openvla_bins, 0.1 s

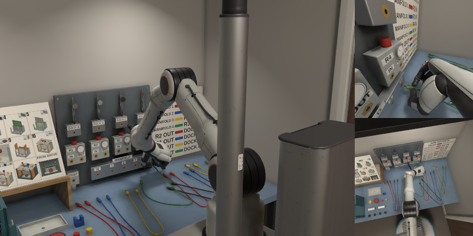R -125 226 1713, -30 72 63, 82 -15 56, 0, tips 24 52 155, 27 78 157, 9 64 89, -14 61 79, -31 59 72. Base. Camera 689, -1 -97 -25

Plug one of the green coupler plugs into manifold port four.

127 129 130 127 130 129 0 128 129 128 128 127 128 128 128 128 128 128 128 128 128 128 128 128 128
